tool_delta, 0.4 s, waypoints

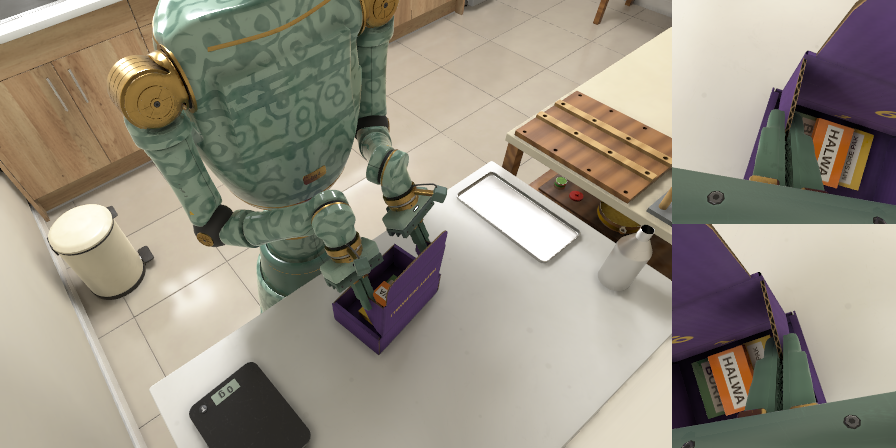R 4 836 481, 29 88 -37, -77 -1 -63, 2. L 131 835 613, 37 88 -28, -61 1 -79, 2. Base. Camera 1001, -6 77 63, 100 7 0

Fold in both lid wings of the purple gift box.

R504518503523499460498 L503483504477500541498 B500500500
